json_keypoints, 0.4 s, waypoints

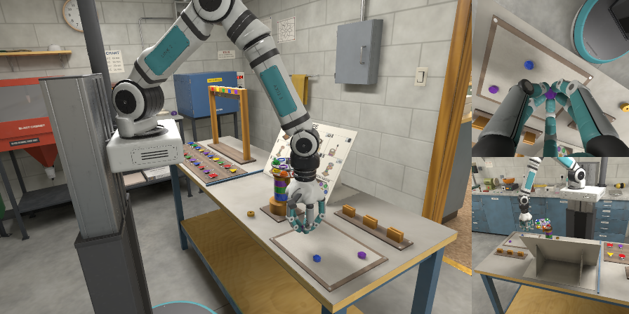R 469 -263 78, 0 0 -100, 19 98 0, 17, tips 0 -16 147, 16 -5 147, 10 14 147, -10 14 147, -16 -5 146. Base. Camera 121 -896 535, 23 92 -32, 96 -26 -6
{"arm": {"points": [468.5, -262.6, 197.8, 465.6, -281.0, 77.8, 472.5, -244.3, 77.8], "thumb": [0.0, -16.3, 147.1], "index": [15.8, -5.4, 147.4], "middle": [9.9, 13.8, 147.2], "ring": [-9.5, 13.7, 147.2], "little": [-15.8, -4.7, 146.3]}, "base": [0.0, 0.0, 0.000]}

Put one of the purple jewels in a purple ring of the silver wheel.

{"arm": {"points": [482.0, -223.9, 283.4, 480.2, -234.6, 163.4, 484.4, -212.7, 163.5], "thumb": [0.0, -6.8, 142.6], "index": [2.3, -0.4, 139.4], "middle": [1.9, 2.2, 139.7], "ring": [-1.5, 2.2, 139.7], "little": [-4.3, -1.7, 140.3]}}
